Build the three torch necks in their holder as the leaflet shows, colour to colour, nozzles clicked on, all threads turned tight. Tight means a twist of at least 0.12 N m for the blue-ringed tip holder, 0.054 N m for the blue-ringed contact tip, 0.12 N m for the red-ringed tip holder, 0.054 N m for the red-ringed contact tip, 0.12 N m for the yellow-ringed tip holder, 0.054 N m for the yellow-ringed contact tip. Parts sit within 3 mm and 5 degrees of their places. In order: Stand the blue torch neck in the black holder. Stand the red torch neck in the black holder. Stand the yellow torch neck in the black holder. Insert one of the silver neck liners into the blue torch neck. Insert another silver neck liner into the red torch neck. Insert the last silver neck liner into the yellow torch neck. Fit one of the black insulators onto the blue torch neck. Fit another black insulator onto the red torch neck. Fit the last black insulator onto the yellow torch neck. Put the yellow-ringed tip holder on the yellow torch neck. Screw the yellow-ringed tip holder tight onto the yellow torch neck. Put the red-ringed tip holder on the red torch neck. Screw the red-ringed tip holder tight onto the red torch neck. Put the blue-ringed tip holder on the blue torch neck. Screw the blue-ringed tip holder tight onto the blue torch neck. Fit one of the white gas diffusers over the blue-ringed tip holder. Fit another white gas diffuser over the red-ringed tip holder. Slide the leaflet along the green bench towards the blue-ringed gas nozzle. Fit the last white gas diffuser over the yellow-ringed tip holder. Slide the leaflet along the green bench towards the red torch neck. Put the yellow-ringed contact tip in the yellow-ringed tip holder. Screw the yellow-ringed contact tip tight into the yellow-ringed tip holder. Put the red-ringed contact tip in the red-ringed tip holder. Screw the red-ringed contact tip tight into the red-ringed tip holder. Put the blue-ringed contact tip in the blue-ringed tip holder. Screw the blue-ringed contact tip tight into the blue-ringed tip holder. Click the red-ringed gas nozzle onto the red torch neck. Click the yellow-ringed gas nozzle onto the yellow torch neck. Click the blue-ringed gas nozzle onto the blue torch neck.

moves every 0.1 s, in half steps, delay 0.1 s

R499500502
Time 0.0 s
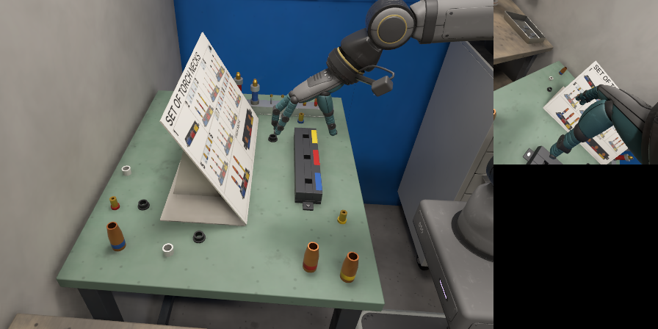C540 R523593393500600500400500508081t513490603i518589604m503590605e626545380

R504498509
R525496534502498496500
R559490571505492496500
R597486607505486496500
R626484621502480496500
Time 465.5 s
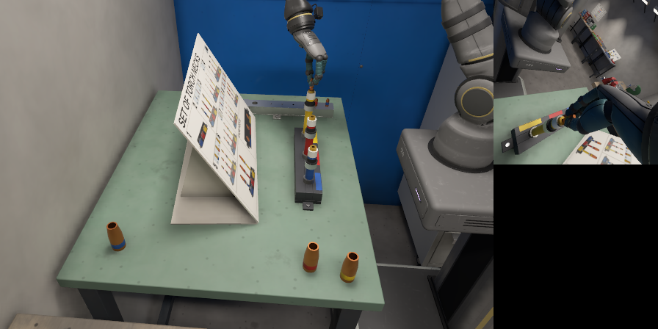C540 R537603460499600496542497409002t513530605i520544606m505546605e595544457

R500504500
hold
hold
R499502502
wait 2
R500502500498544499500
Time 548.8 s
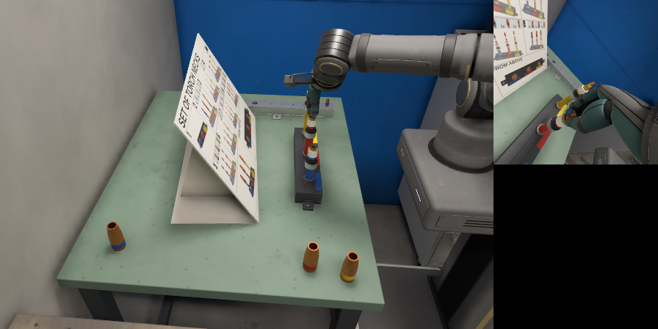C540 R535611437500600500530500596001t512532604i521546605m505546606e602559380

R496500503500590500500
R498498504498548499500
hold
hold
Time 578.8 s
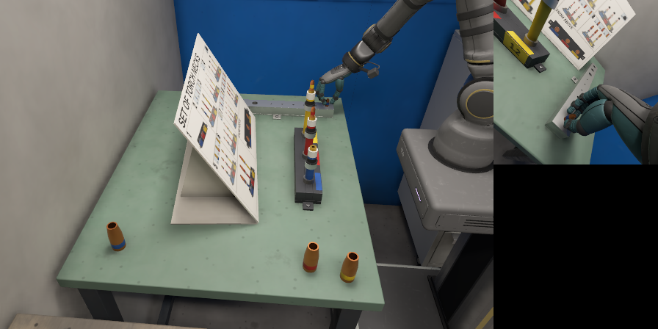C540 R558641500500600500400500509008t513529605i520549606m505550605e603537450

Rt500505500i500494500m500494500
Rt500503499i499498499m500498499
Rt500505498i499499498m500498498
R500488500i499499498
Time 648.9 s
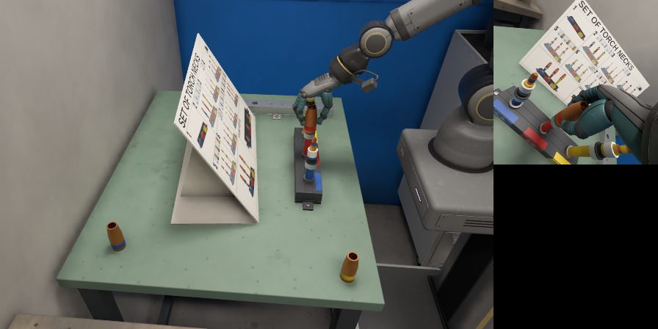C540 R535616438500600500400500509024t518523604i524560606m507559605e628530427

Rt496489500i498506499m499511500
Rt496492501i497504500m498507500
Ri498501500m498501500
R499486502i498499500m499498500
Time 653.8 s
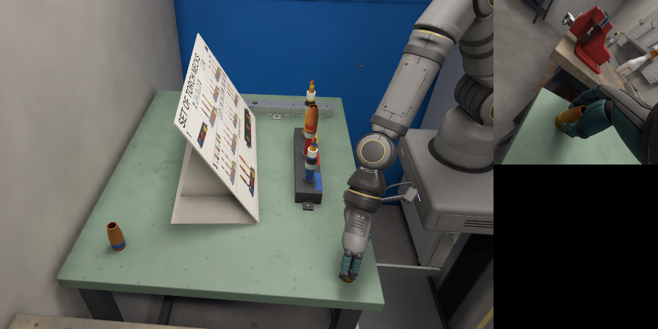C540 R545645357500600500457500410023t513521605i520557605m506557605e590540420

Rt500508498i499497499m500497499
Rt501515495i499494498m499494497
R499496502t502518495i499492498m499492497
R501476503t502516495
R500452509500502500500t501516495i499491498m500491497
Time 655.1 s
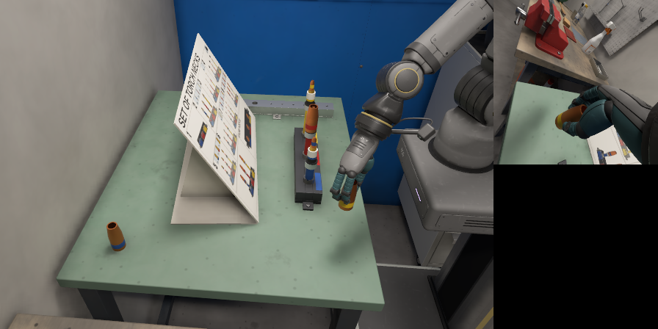C540 R545616385500600499420499440020t513523604i521556605m505556605e627530428

R504438652501566498500
R503440654503562499500
R502444656503558499500
R498446658503554499500
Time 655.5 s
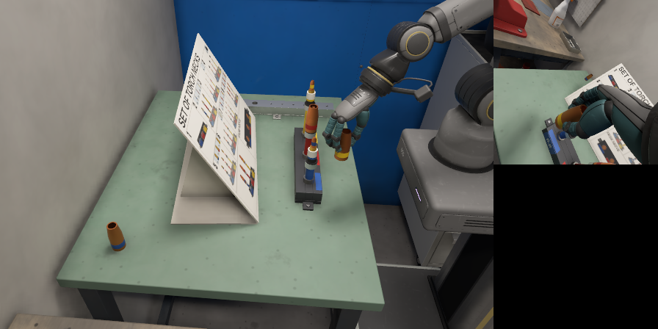C540 R545606409500600499404499472020t513523604i521556605m505556605e643532428

R493448660503548499500
R486450659503542499500
R481456651501534498500
R478460641501528498500
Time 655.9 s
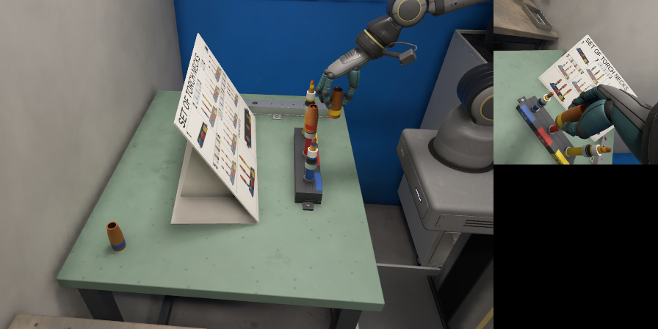C540 R544597438500600499400500499020t513523604i521556605m505556605e645533426

R473466624503520499500
R471472607502514501500
R471478587502510501500
R473484570
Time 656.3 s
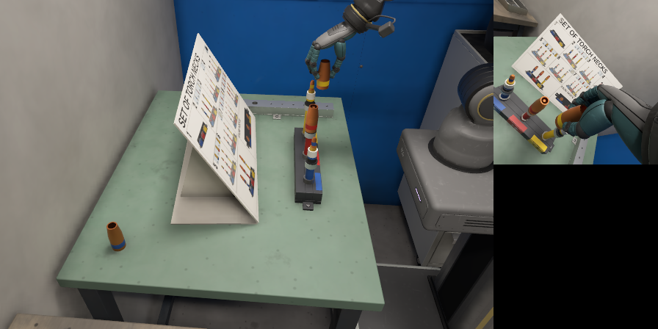C540 R540593453500600499400500507020t513523604i521556605m505556605e638531428

R479492548
R484500530
R490504515
hold
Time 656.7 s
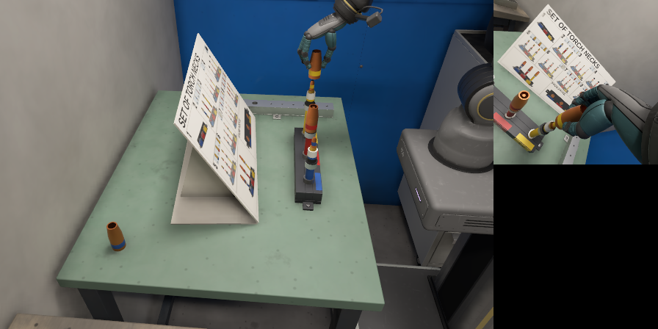C540 R537592460500600500400500508020t513523604i521556605m505556605e634530429

hold
R499500502500502500500i498491497m500492497
hold
hold
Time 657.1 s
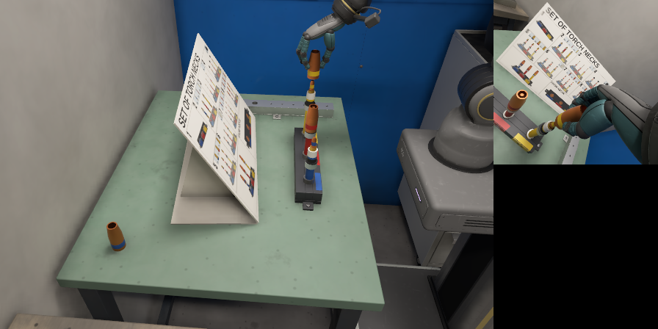C540 R537592460500600500400500509020t513523604i520556605m505556605e633530429

hold
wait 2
R503510499500500512500
R508522498502498522500
R514534496502498533500
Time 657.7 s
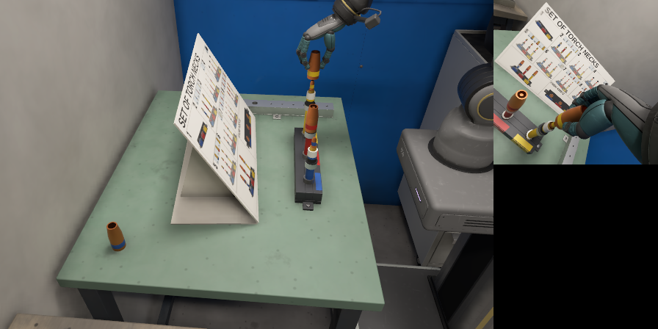C540 R537595460493600500401493509020t513523604i520556605m505556605e635531429

R517540498503500536500
R513538500503502529500
R511534501502502517500e524506515
R504526502501500507500e508502511
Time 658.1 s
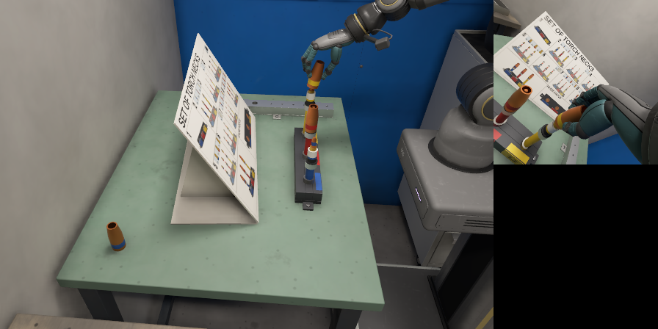C540 R539600460478598502403478509020t513523604i520556605m505556605e643532432

R500520500
R497514501
R495508502
R492504502499500497500
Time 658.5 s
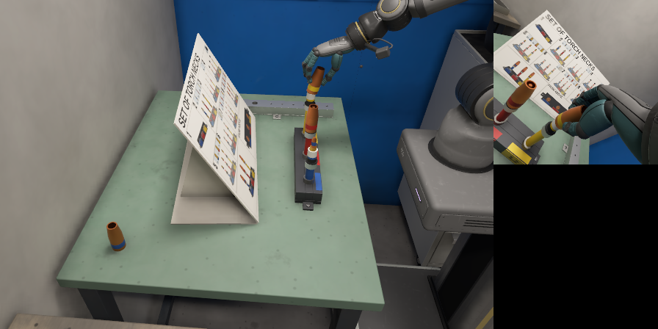C540 R539603460477597502403477508020t513523604i520556605m505556605e642532433

R490500501498500495500
R487502502499500486500
R486504501499500477500
R487508502497500471500
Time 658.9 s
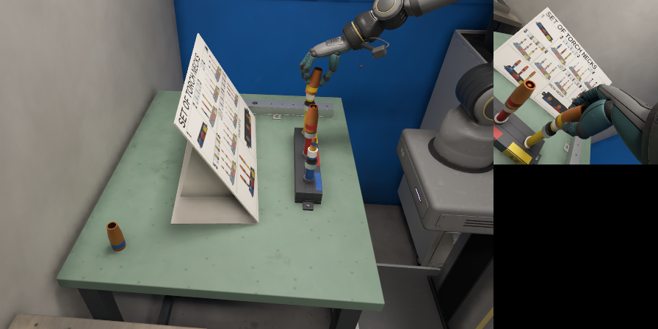C540 R538603460483599501402483509020t513523604i520556605m505556605e638531431

R490512501497500471500
R495518502498500478500
R497522501
R497524501
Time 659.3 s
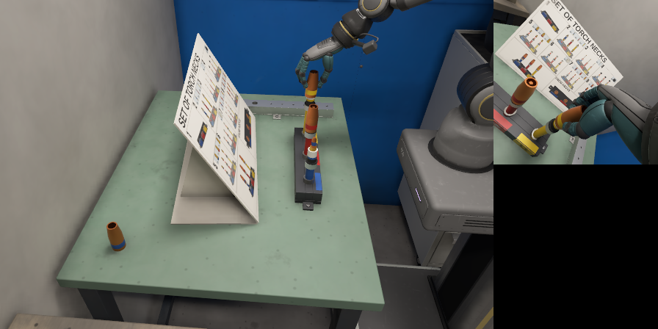C540 R537606460497600500400497509020t513523604i520556605m505556605e631530431

R500520500
R499514502
R499506502
hold
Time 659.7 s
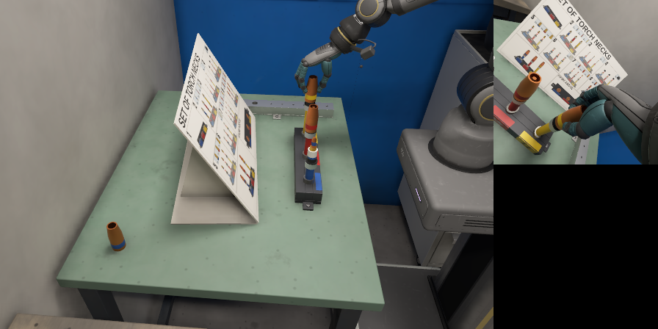C540 R537608460497600500400497509020t513523604i520556605m505556605e630530431

hold
hold
Rt502526490i498486496m500487495
R499504502t505538480i497479492m499481491
R499508502t505539479i497478491m499480490
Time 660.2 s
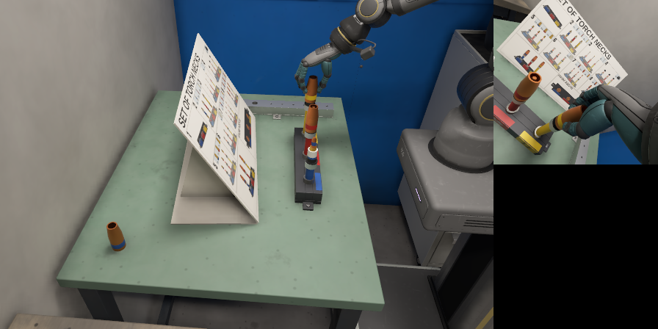C540 R537609460497600500400497509019t512524604i520555605m505556605e630530431

R497512501t505539479
R498516499m499479490
R498520499
R500522500499500497500
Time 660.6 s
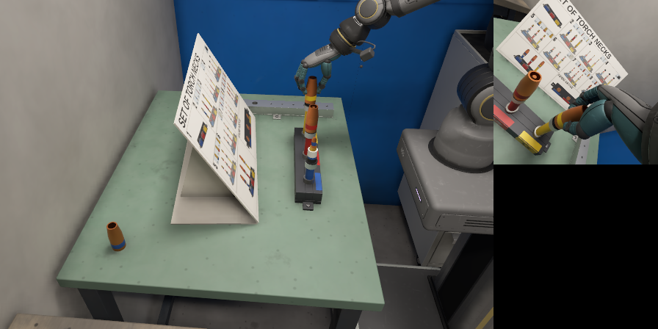C540 R537610460497600500400497509019t511524604i520555605m508556605e629530431

R498524499t507540478m496479490
R498522499
R498520499
hold
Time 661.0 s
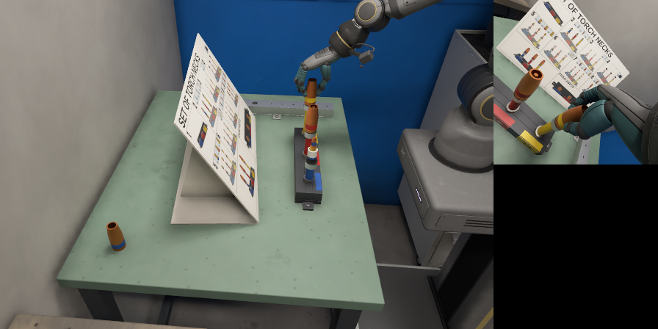C540 R537611460497600500400497509019t510524604i520555605m509556605e628530431

hold
R500514500
R500508500
R500506500
R498504499
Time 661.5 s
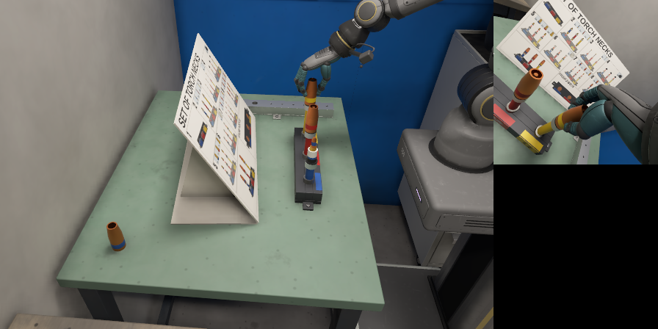C540 R537611460497600500400497509019t510524604i520554605m509556605e628530431

hold
hold
R500506500
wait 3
Rt504523492i498490497m497489496
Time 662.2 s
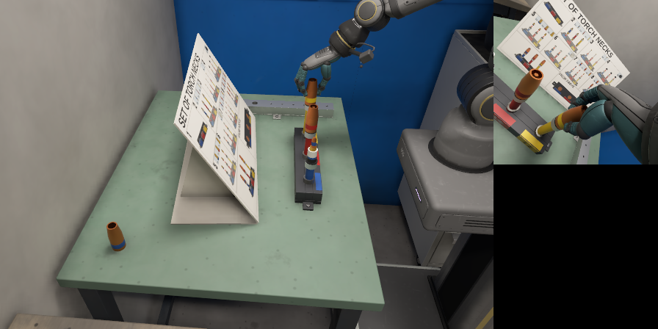C540 R537611460497600500400498509019t510524604i520555605m508556605e628530431

Rt500499500i500499500m500499500
Ri500501500m501501500
Rt500499500i500502500m501501500
Rt500499500i500502500m501502500
Rt500498500i500503500m500503500
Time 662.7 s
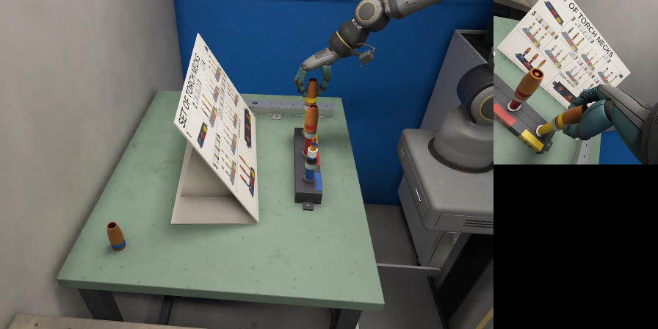C540 R537611460498600500400498509025t510521605i521557605m509558605e628530431

Rt501491500i499509500m499508500
Rt502491500i499511500m499509500
Rt502494500i499507500m497506500
Rt502498500i500501500m497501500
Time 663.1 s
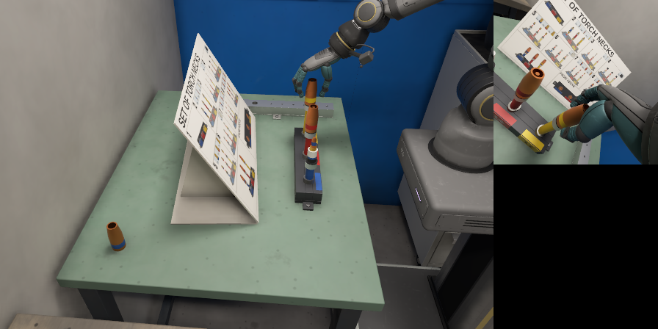C540 R537611460498600500400498509042t511513605i520567605m508567605e628530431

Rt501500500
hold
R497490501
R499470502
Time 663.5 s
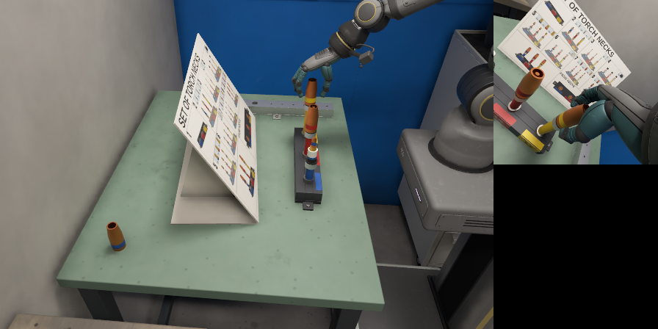C540 R537611460498600500400498509041t512513605i520566605m505566605e628530431

R499442502
R500418500
R499406502
R500408500
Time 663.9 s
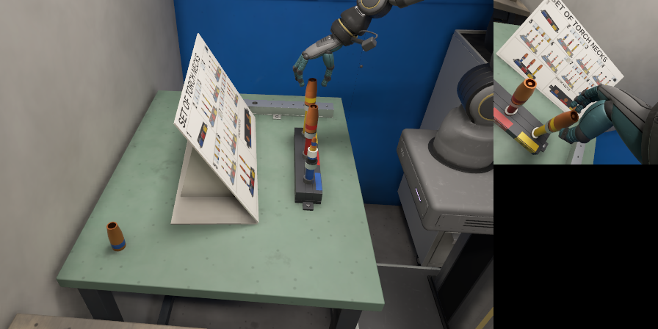C540 R537598460498600500400498509041t512513605i520566605m505566605e633530430

R499426502
R497454501
R497480501
R497494501
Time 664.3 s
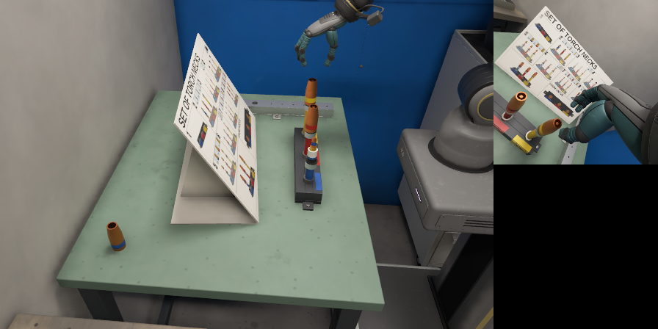C540 R537590460498600500400498509041t512513605i520566605m505566605e635531429

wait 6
R497502501
hold
hold
hold
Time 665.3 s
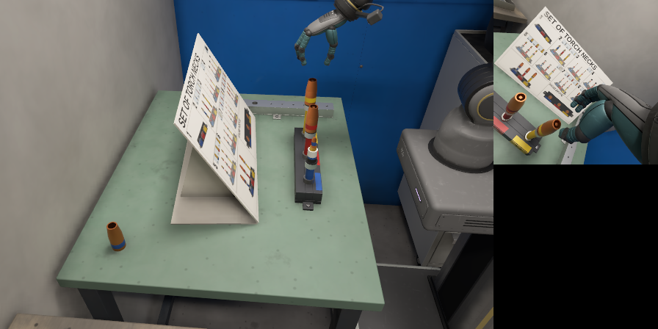C540 R537590460498600500400498509041t512513605i520566605m505566605e635531429

B500501500
B500510500
B500524500
B500539500
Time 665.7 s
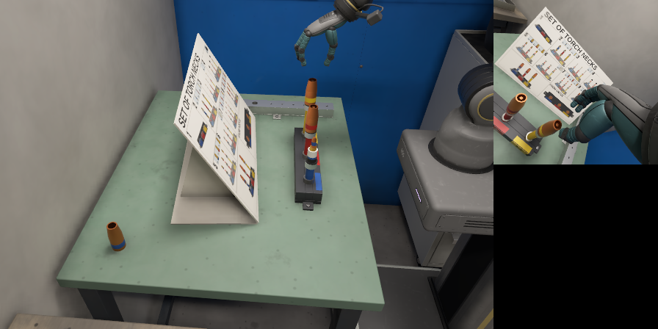C540 R536590455498600499400498509041t512513605i520566605m505566605e634531425

B500544500
B500539500
B500525500
B504509500
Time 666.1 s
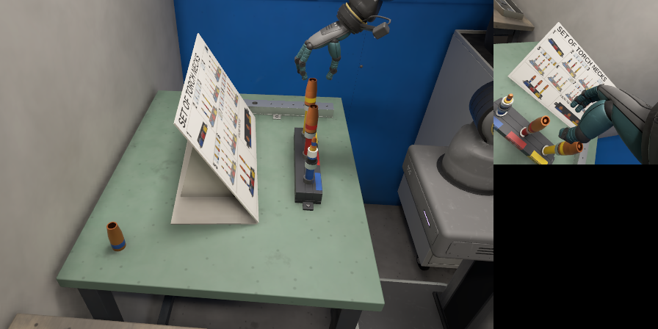C540 R535590440498600500400498509041t512513605i520566605m505566605e633531410

B516501500
B533499500
B547500500
B552500500
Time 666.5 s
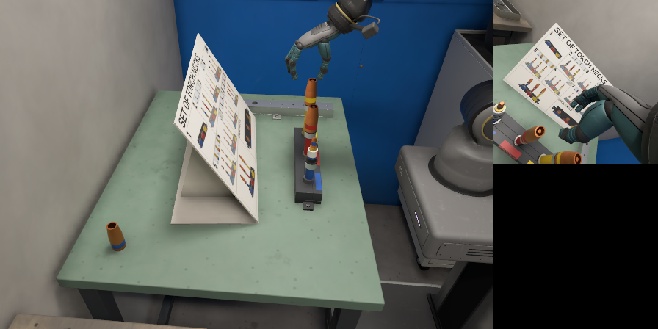C540 R521590442498600500400498509041t512513605i520566605m505566605e621530411

B548500500
B537500500
B521500500
hold
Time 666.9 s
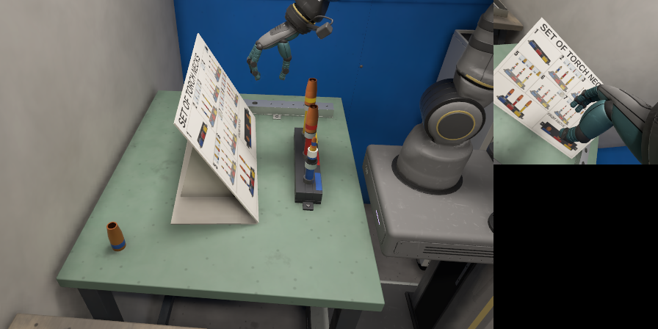C540 R508591443498600500400498509041t512513605i520566605m505566605e606531412

hold
hold
hold
hold
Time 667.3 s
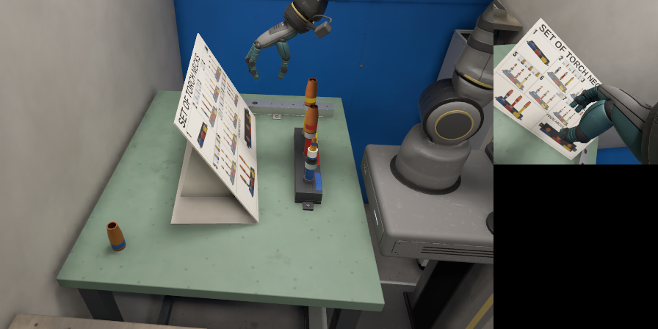C540 R508590443498600500400498509041t512513605i520566605m505566605e606531412

hold
R495478497
R487454491
R465428472500502500500
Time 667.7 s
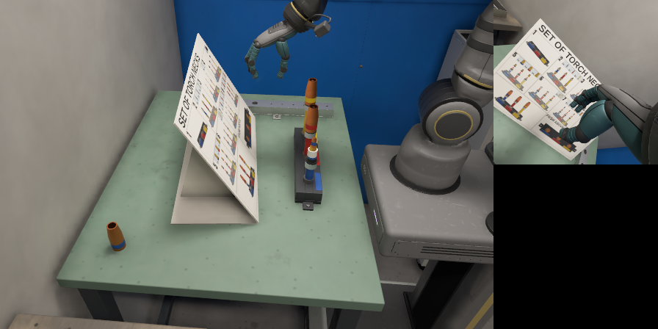C540 R508588442498600500400498509041t512513605i520566605m505566605e606531412

R442416452499504502500
R415422426501506503500
R395434409500506504500
R379456396500508504500
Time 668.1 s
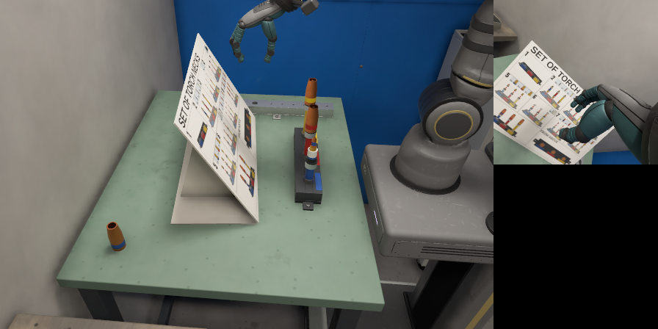C540 R496575432497600500401497512041t512513605i520566605m505566605e599530412

R373476390500508504500
R371496386502508505500
R371510386502508505500
R372526387501508507500
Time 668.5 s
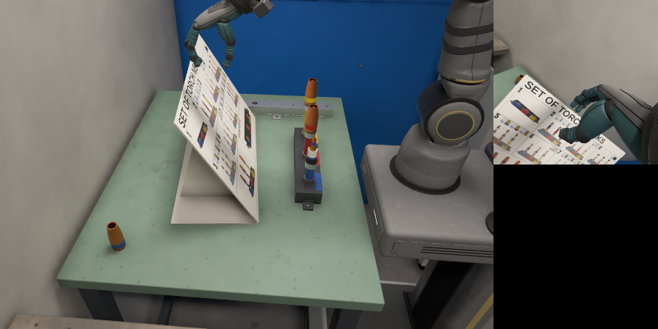C540 R475572414496600501401495516041t512513605i520566605m505566605e582531413

R373540390499508506500
R377556395501508507500
R383570397502508505500
R389588403502508505500
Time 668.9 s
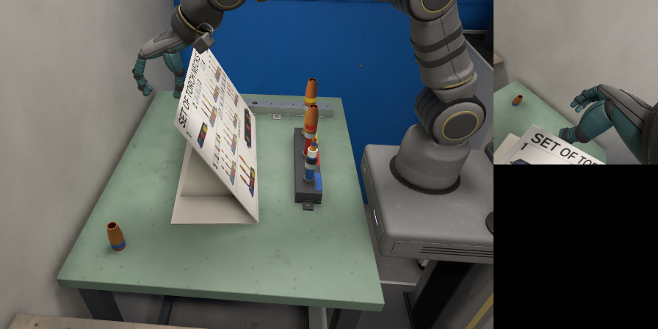C540 R452582394493600502403493522041t512513605i520566605m505566605e561541409

R397602410502506505500
R407620420502506505500
R419630431
R437636445500504504500
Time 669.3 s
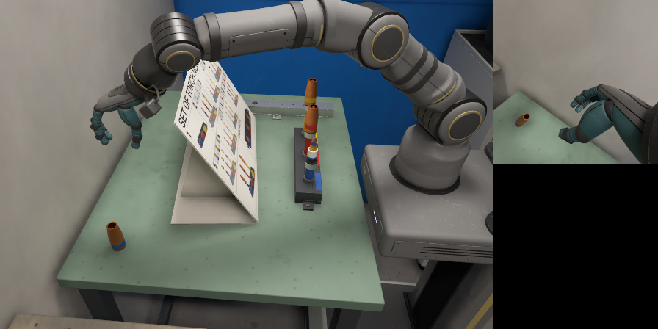C540 R437601381492600503404491525041t512513605i520566605m505566605e544558400

R452634458
R467624473
R477612483
R487594491
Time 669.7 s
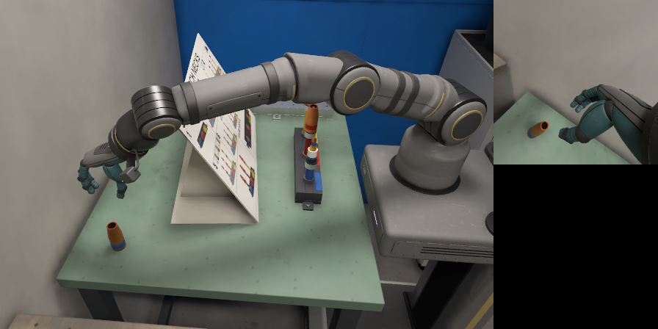C540 R432621376491600502404490526041t512513605i520566605m505566605e537573395

R493578496
R496556498
R499540502
R499522502
